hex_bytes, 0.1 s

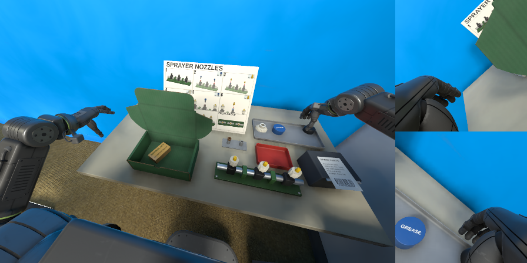R 458 384 411, -2 100 -1, 28 1 96, 62, tips 12 2 105, 17 76 105, 3 76 105, -11 77 102, -23 77 91. L -360 358 377, 10 91 41, -20 42 -88, 81, tips 13 10 103, 18 -89 104, 3 -89 105, -11 -90 102, -24 -88 86. Base. Camera 485, 0 73 68, 100 0 0

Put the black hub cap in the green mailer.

7528B48338048048813B0800800800800800800800800800800800800800800800800800800800800800000800800800800800800800800800800800800800800800800800800
